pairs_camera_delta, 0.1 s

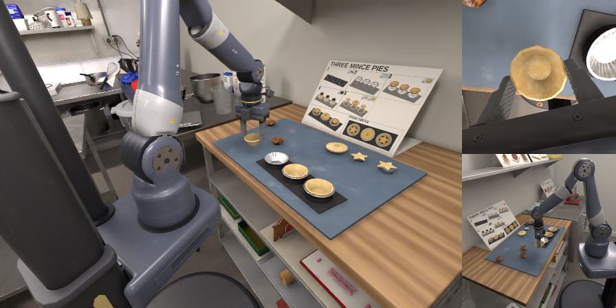R 80 -65 804, 9 86 50, 80 24 -56, 63. Base. Camera 437, -9 -86 -49

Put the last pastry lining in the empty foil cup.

position x=+34 y=+18 z=-36 rotation rx=-0.3 ry=+0.2 rz=-0.2 grip=-1 | base forward=+0 left=+0 turn_left=+0.0
